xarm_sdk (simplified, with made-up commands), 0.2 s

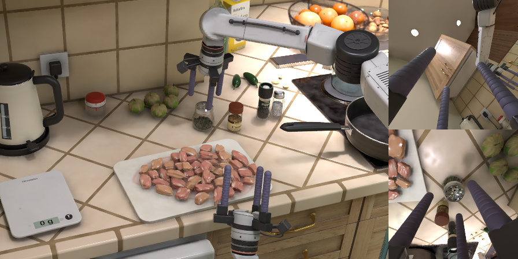R 735 -553 111, 7 -4 -100, 100 7 7, 80. L 466 -192 180, 17 -50 85, -11 -86 -49, 96. Camera 137 965 1102, 32 -76 -56, -91 -41 5
right.set_servo_cartesian([734.7, -552.5, 111.4, 176.0, 2.5, 93.7])
right.set_gripper_position(584)
left.set_servo_cartesian([465.6, -191.6, 179.8, -30.2, -11.5, 179.6])
left.set_gripper_position(703)

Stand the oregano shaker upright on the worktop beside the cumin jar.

right.set_servo_cartesian([726.7, -549.4, 134.7, 170.8, 5.0, 93.4])
left.set_servo_cartesian([465.1, -191.9, 180.0, -30.3, -11.5, 179.7])
